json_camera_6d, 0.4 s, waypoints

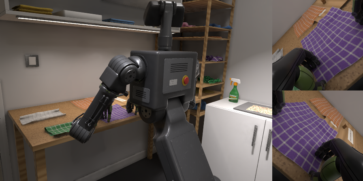R -26 148 1339, -3 97 22, -78 -17 61, 42, tips 15 18 124, 21 75 125, 4 75 125, -13 76 122, -27 78 109. L -180 172 1211, -3 97 23, 51 21 -84, 42, tips 15 -18 124, 21 -76 125, 4 -75 125, -13 -76 122, -28 -78 109. Base. Camera 453, 3 -98 -22
{"right": {"position": [-0.026, 0.148, 1.339], "rotation": [-0.628, 0.152, -0.763, -0.777, -0.166, 0.607], "gripper": 0.042, "thumb": [0.015, 0.018, 0.124], "index": [0.021, 0.075, 0.125], "middle": [0.004, 0.075, 0.125], "ring": [-0.013, 0.076, 0.122], "little": [-0.027, 0.078, 0.109]}, "left": {"position": [-0.180, 0.172, 1.211], "rotation": [0.860, -0.093, 0.502, 0.510, 0.207, -0.835], "gripper": 0.042, "thumb": [0.015, -0.018, 0.124], "index": [0.021, -0.076, 0.125], "middle": [0.004, -0.075, 0.125], "ring": [-0.013, -0.076, 0.122], "little": [-0.028, -0.078, 0.109]}, "base": [0.000, 0.000, 0.000]}

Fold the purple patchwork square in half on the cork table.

{"right": {"position": [-0.025, 0.151, 1.340], "rotation": [-0.629, 0.153, -0.763, -0.777, -0.167, 0.607], "gripper": 0.042, "thumb": [0.015, 0.018, 0.125], "index": [0.021, 0.075, 0.125], "middle": [0.003, 0.075, 0.125], "ring": [-0.013, 0.075, 0.122], "little": [-0.028, 0.077, 0.109]}, "left": {"position": [-0.180, 0.176, 1.211], "rotation": [0.860, -0.092, 0.502, 0.510, 0.208, -0.835], "gripper": 0.033, "thumb": [0.016, -0.027, 0.123], "index": [0.021, -0.072, 0.125], "middle": [0.004, -0.072, 0.125], "ring": [-0.013, -0.071, 0.122], "little": [-0.028, -0.073, 0.109]}, "base": [0.000, 0.000, 0.000]}
